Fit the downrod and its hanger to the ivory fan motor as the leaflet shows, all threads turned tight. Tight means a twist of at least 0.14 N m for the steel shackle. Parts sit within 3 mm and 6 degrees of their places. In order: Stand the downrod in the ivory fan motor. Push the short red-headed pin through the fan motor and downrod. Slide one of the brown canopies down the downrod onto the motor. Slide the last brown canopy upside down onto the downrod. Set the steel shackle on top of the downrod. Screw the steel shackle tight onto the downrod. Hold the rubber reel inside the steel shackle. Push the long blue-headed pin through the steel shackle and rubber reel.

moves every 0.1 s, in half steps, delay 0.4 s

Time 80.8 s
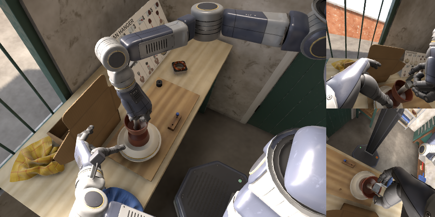C558 R480652344473594521575534443037t515520624i524572625m506573625r490540566l478539560e534599388 L460653317539557572588500453096t515512623i524395624m506394626r490460566l478461560e531653241

Rt500505499i499498500m500499500
Rt501514497i499493498m500496498r500500498l500500498
Rt502522494i499489497m500492497r500500497l501500497
R503498501500504500500t502521494m500491496r500500497
R502498499500524500500i499489498m499490497r500500497l501501497
R501498497501550502500r500500497
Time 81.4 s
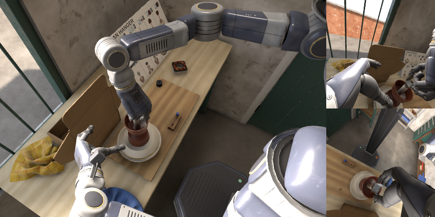C558 R480652344473594521575534443034t515521625i524570625m506570625r490540566l478539560e534599388 L460653317539557572588500453096t515512623i524395624m506394626r490460566l478461560e531653241

R501500497501576502500r500500497l501500498
R499500498500594500500r500500497l500500498e516510530
R497500499500602500500
R496500501501602502500i498489497r500501497l500500498
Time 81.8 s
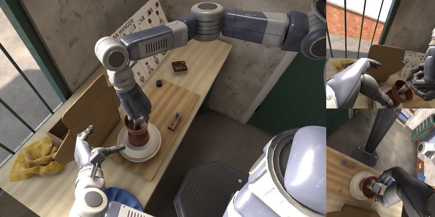C558 R480652344476594524567534434030t515525624i524569625m506570625r490540562l479540556e535600389 L460653317539557572588500453096t515512623i524395624m506394626r490460566l478461560e531653241

R496500501501602502500e516504530
R496500501501602502500l500501498
R497500502501602502500
R498500504500604500500r500501499
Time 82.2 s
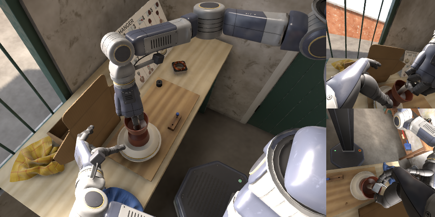C558 R480652343495594534518534408030t515525624i524569625m506569625r490540559l479540554e537602393 L460653317539557572588500453096t515512623i524395624m506394626r490460566l478461560e531653241

R499500506500604500500e506494513
R500500507500602500500
R500500507500602500500r499502499l500501499
R502500506502604499500e494496492
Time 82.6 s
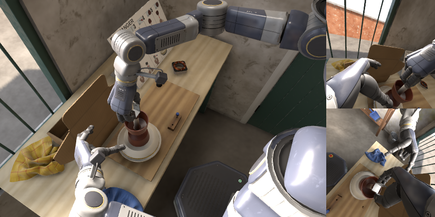C558 R479652343519594529448534422030t515524624i523569625m506569625r490541557l478541552e540603399 L460653317539557572588500453096t515512623i524395624m506394626r490460566l478461560e531653241

R503500508502604499500
R503500508500600500500e489494484
R503500505500584500500e490498482
R505500504499564498500
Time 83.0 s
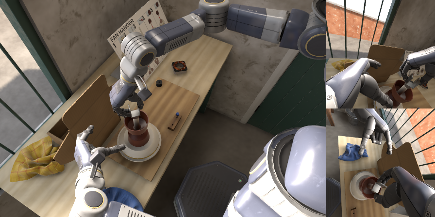C558 R479652344533594507408534481029t515524624i523569625m506569625r490542556l478541551e542603402 L460653317539557572588500453096t515512623i524395624m506394626r490460566l478461560e531653241

R504500502499536498500
hold
hold
Rt502515496i499492498m500493497
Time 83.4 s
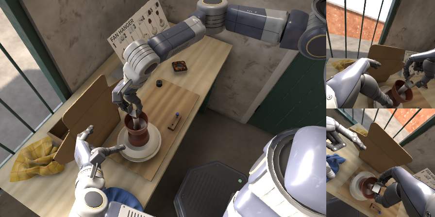C558 R479652344528594482421534551029t515524624i523569625m506569625r490543556l478542551e539602398 L460653317539557572588500453096t515512623i524395624m506394626r490460566l478461560e531653241

Rt501505499i500497499m500498499
R504498499500498500500t500499500i500501500m500501500
R504498499500496500500t500498500i500502500m500502500
R503500501500490500500t500497500i500503500m500503500
R503500501500482500500t500497500i500504500m500504500
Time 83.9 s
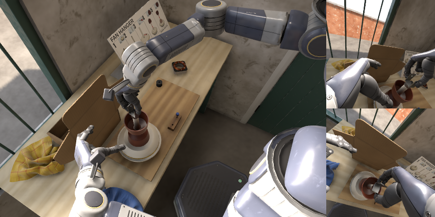C558 R479652344527594479427534559030t515524624i523569625m506569625r490543556l478542551e539602397 L460653317539557572588500453096t515512623i524395624m506394626r490460566l478461560e531653241

R502498499500462500500t500493500i500508500m500508500r500498504l501498504e505496511
R502498496500438500500r500499504l500499503
R502498496500414500500r500498507l501498506e509498516
R503498493497394499500r500499504l500499503
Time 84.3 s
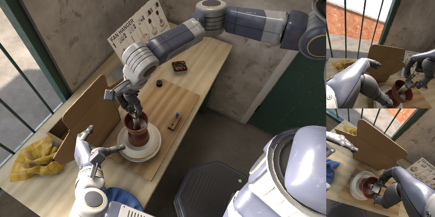C558 R479652344527594480424534556035t515521624i523571625m506571625r490543556l478542551e539602397 L460653317539557572588500453096t515512623i524395624m506394626r490460566l478461560e531653241

R504498495498386501500r500500503l500500502e505498511
R507498493500386500500r500500502l500500502
R508498494501386502500r500500502
R508498494498386501500r500500502
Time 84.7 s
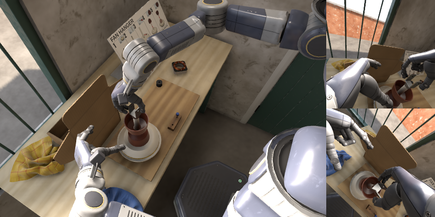C558 R479652344535594498407535508049t515515624i523579625m506579625r490541561l478540556e541602401 L460653317539557572588500453096t515512623i524395624m506394626r490460566l478461560e531653241

R510500498500386500500r500500502l501500502e489500481
R512500499500384500500e485492474
R511498502500384500500r500499501e484492470
R511498502498386501500e482492467
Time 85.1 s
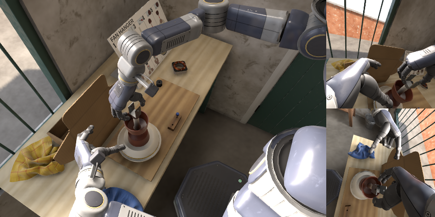C558 R479652343527594522427535441050t515514624i523579625m506579625r490541564l478539558e541602401 L460653317539557572588500453096t515512623i524395624m506394626r490460566l478461560e530653241

R509498503498386501500e479488463
R509498506500388500500e482486464
R509498506500408500500e487492470
R506500505500434500500e491492480
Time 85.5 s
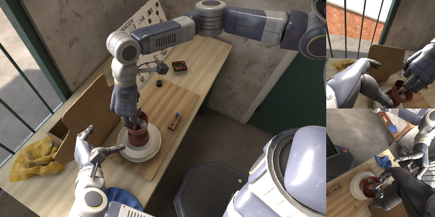C558 R480652343501594535498535406050t515514624i523579625m506579625r490541566l479539560e538602395 L460653317539557572588500453096t515512623i524395624m506394626r490460566l478461560e531653241

R502500503500464500500
R503498501
hold
R504498502501500502500
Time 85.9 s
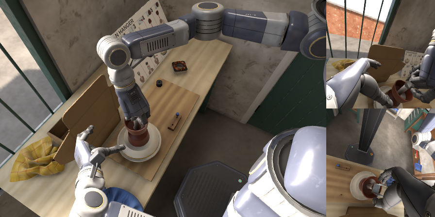C558 R481652344475594523570534437050t515514624i523579625m506579625r490540566l479539560e534599388 L460653317539557572588500453096t515512623i524395624m506394626r490460566l478461560e531653241

hold
hold
Rt500504500i500496500m500497500
Rt500505500i500495500m500496500
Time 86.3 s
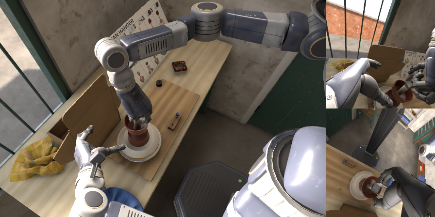C558 R480652344473594520576534444050t515514624i523579625m506579625r490540566l479539560e534599388 L460653317539557572588500453096t515512623i524395624m506394626r490460566l478461560e530653241

Rt500505500
Rt500504500i500495500m500496501
Rt500504500i500495500m500496501
Rm500496500
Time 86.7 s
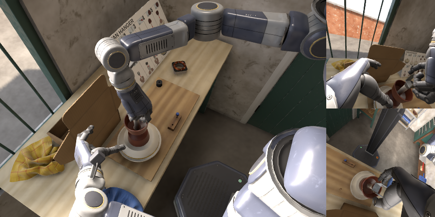C558 R480652344473594521576534444046t515516624i523577625m506578625r490540566l479539560e534599388 L460653317539557572588500453096t515512623i524395624m506394626r490460566l478461560e530653241

Rt500503500i500495500m500495500
Rt500504500i501500500m500495500
Rt500499500i500501500m500495500
Rt501504499i500497499m500499499
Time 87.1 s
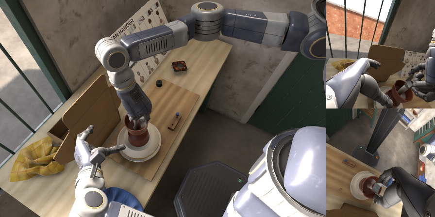C558 R480652344473594521576534444035t515521624i523571625m506572625r490540566l479539560e534599388 L460653317539557572588500453096t515512623i524395624m506394626r490460566l478461560e530653241

Rt501513498i499493499m500495498r500500498l500500498
Rt502521495i499489498m500492497r500500497
R503500501500504500500t502521495m500490497r500500497l501500497
R502500499500526500500t502521494i499488497m500489496r500500497
R501500497498550501500r500500497l501501497
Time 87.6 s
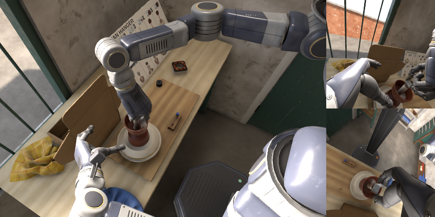C558 R480652344473594521576534444033t515522624i524569625m506569625r490540566l479539560e534599388 L460653317539557572588500453096t515512623i524395624m506394626r490460566l478461560e530653241

R499500498499576503500r500500497
R497500499501594502500r500500497l500500498e515510529
R497500499500602500500r500501497l500500498
R497500499500602500500e516508530
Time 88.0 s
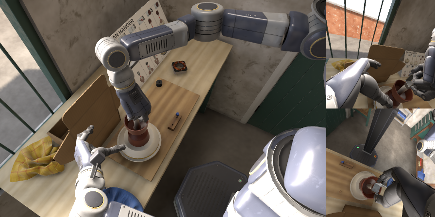C558 R480652343476594524568534434030t515524624i524568625m507569625r490540562l479539556e534599388 L460653317539557572588500453096t515512623i524395624m506394626r490460566l478461560e530653241

R496500501501602502500r500501498l500501498
R496500501501602502500e514500527
R497500502500604500500
R499500506500604500500r500501499l500501499
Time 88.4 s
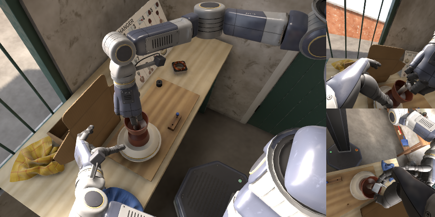C558 R480652343497594534509534406030t515524624i524568625m507569625r490540559l479540553e537602394 L460653317539557572588500453096t515512623i524395624m506394626r490460566l478461560e531653241

R499500506500602500500e506496513
R499500506500602500500
R500500507502604499500r499501499
R500502507502604499500e494494492
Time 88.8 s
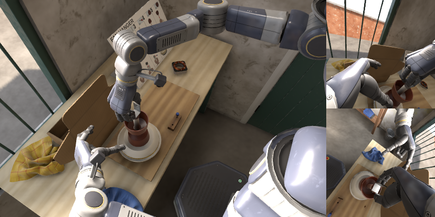C558 R479652343522594526441534427030t515524624i524568625m507569625r490541557l478541552e540602400 L460653317539557572588500453096t515512623i524395624m506394626r490460566l478461560e531653241

R502502506500604500500
R505500507500600500500e489494484
R506500505499584498500
R505500504499564498500
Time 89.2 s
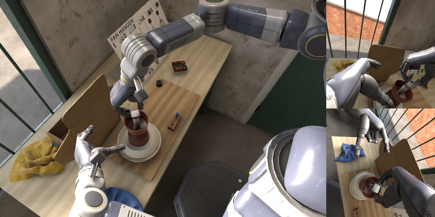C558 R479652344534594504407534490030t515524624i524568625m507569625r490542556l478542551e541602401 L460653317539557572588500453096t515512623i524395624m506394626r490460566l478461560e530653241

R504500502500536500500
R504500502502512499500t504521495r500501500
hold
R504500499
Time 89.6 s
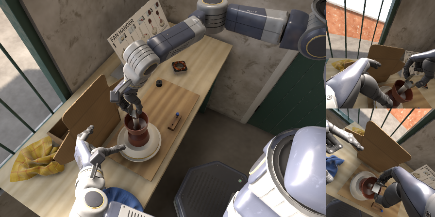C558 R479652344528594481421534551029t515524624i524568625m507569625r489542556l478542551e540601399 L460653317539557572588500453096t515512623i524395624m506394626r490460566l478461560e530653241

Rt502516496i498491498m499492498
Rt501505499i499497499m500497499
R503500501t500499500i500501500m500501500
R503500501500498500500t500498500i501502500m500502500
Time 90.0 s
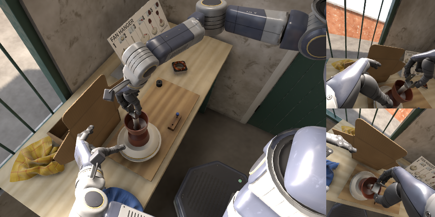C558 R479652344527594479427534559030t515524624i524568625m507569625r490543556l478542551e539601397 L460653317539557572588500453096t515512623i524395624m506394626r490460566l478461560e530653241

R503500501500496500500t500498500i501503500m500504500
R503500501500490500500t500497500i500504500m500504500
R503498501498482501500t500492500i500509500m500508500r500498504l501498502
R502498499498462501500t500494500i499508500r500499504l500499503
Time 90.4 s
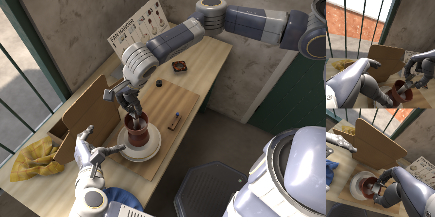C558 R479652344527594479427534559033t515522624i524569625m507570625r490543556l478542551e539601397 L460653317539557572588500453096t515512623i524395624m506394626r490460566l478461560e530653241

R502498496500438500500r500499505l501498506e506494513
R503498493500412500500r500500502
R503498493500394500500r500500502l500500503
R505500494500388500500r500500502l500500502e507504510
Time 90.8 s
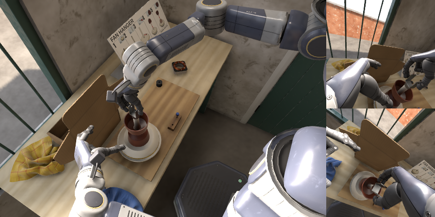C558 R479652344530594484418534545048t515515624i524578625m507578625r490542559l478540553e540602399 L460653317539557572588500453096t515512623i524395624m506394626r490460566l478461560e530653241

R505498494500386500500e501500502
R507498495500384500500r500500502e495500493
R509498496498384501500r500500502l501500501e495506489
R510498498498384501500e489504481
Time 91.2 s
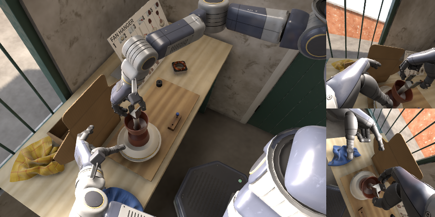C558 R479652344534594505407535487050t515514624i524579625m507579625r490542562l478540557e541602401 L460653317539557572588500453096t515512623i524395624m506394626r490460566l478461560e531653241

R512500499500384500500r500499501e485502471
R512498499500384500500r500499501e482494467
R511500502500384500500e480488465
R511498505500384500500
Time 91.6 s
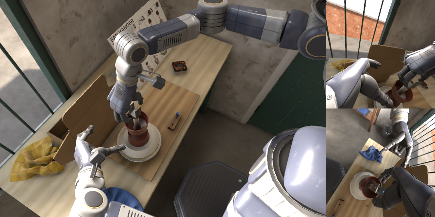C558 R480652343515594531459534415050t515514624i524579625m507579625r490542565l479539559e540602399 L460653317539557572588500453096t515512623i524395624m506394626r490460566l478461560e530653241

R509498506500388500500
R508500504498408501500
R506500505498434501500
R505498504500464500500
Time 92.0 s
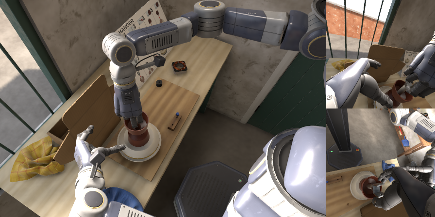C558 R480652344486594531539534415050t515514624i524579625m507579625r490541566l479539559e536600392 L460653317539557572588500453096t515512623i524395624m506394626r490460566l478461560e531653241

hold
hold
hold
Rt500505500i500495500m500495500
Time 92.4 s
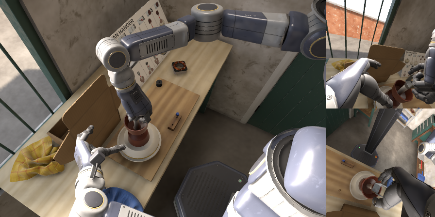C558 R480652344473594520575534444050t515514624i524579625m507579625r490541566l479539559e534600388 L460653317539557572588500453096t515512623i524395624m506394626r490460566l478461560e531653241

hold
Rt500505500i500495500m500495500
Rt500504500i500495500m500495500
Rt500504500i500495500m500495500
Rt500504500i500495500m500495500
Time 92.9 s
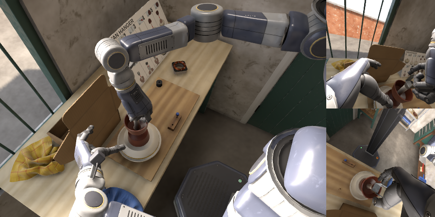C558 R480652344473594520577534445043t515517624i524576625m507575625r490541566l479539559e534599387 L460653317539557572588500453096t515512623i524395624m506394626r490460566l478461560e531653241

Rt500504500i500495500m500495500
Rt500499500i500495500m499500500
Rt500507499i499497499m499497499
Rt501516496i499494498m500494497r500500497l500500498
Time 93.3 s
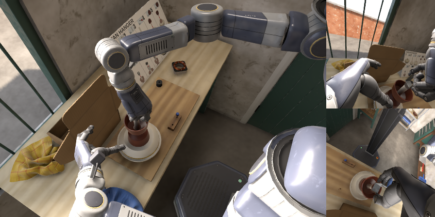C558 R480652344473594520577534445034t515521624i524571625m507570625r490541566l479539559e534599387 L460653317539557572588500453096t515512623i524395624m506394626r490460566l478461560e531653241

Rt502524494i499492498m500490497
Rt502521495i499490498m500490497r500500497l501500497
R503498501501512502500i499489497m499489496r500500497e499494503
R502500499501536502500t502520495l501501498
R499500498501564502500r500500497l500500498
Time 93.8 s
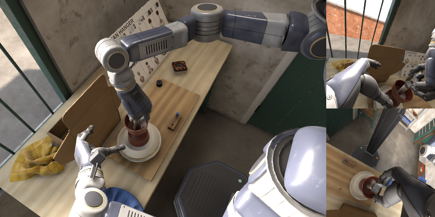C558 R481652344473594520577534445031t515523624i524569625m506569625r490541565l479539559e534600387 L460653317539557572588500453096t515512623i524395624m506394626r490460566l478461560e531653241

R498500497500588500500e510508522
R496500498500600500500m500489497r500501497l500500498
R497500499501602502500
R497500499501602502500r500501498l500501498e517508532
